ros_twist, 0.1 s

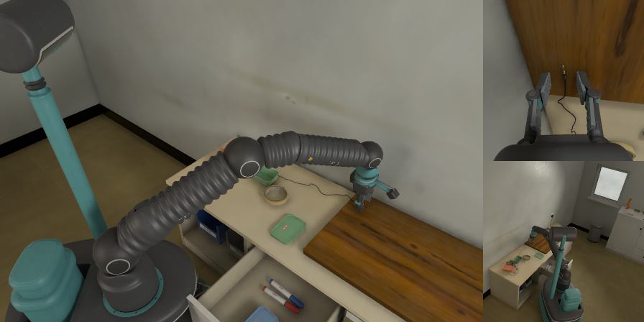R 806 227 443, 15 15 -98, -72 -66 -21, 40. Camera 399 -596 1282, 0 79 -61, 100 -4 -4

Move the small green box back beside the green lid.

twist: {linear: {x: -0.060, y: 0.043, z: 0.119}, angular: {x: 0.00, y: 0.00, z: 0.00}}
gripper: {position: 0.040}
